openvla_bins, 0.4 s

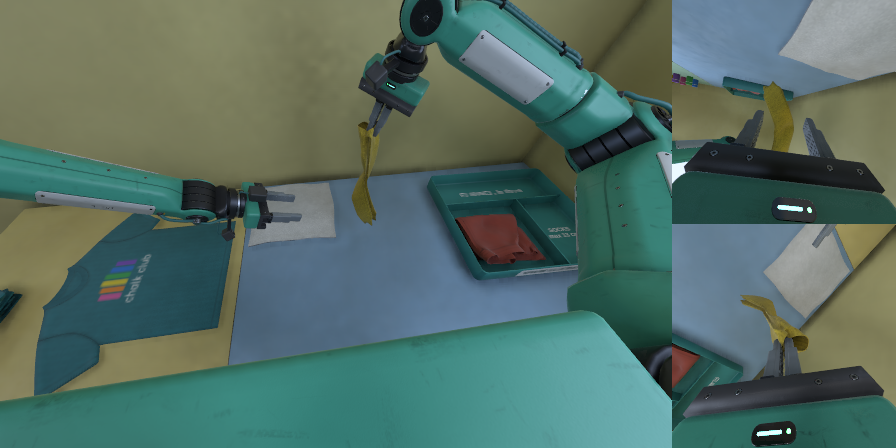R 83 -209 489, -21 43 88, -85 -52 5, 4. L -111 -42 575, 85 2 53, -34 -75 57, 59. Base. Head -8 52. Camera 583, 0 -61 -79

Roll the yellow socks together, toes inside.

112 127 107 137 140 170 0 128 128 128 128 128 128 137 128 128 128 128 128
